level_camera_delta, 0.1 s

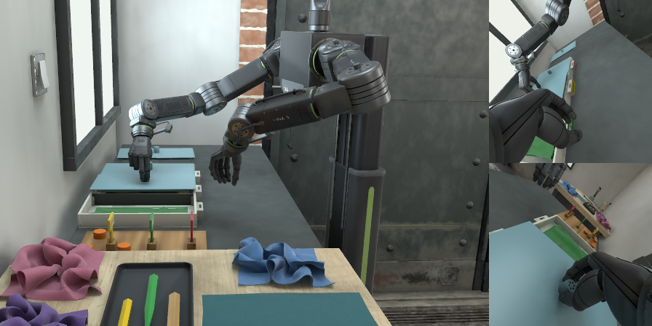R -280 434 1505, 0 100 -2, 8 -2 -100, 14, tips 13 25 104, 20 52 105, 5 52 105, -9 36 47, -19 35 43. L -24 389 1341, 7 100 5, 56 0 -83, 18, tips 13 -24 104, 17 -55 105, 4 -55 105, -11 -55 102, -23 -56 92. Base. Camera 501, 1 25 97, 100 -3 0

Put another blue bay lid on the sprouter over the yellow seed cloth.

R500503501500500500486t501514496i499494498m500493497r500500500l500500500 L500500500500500500499t500500500i500499500m500500500r500501500l500500500 B500500500
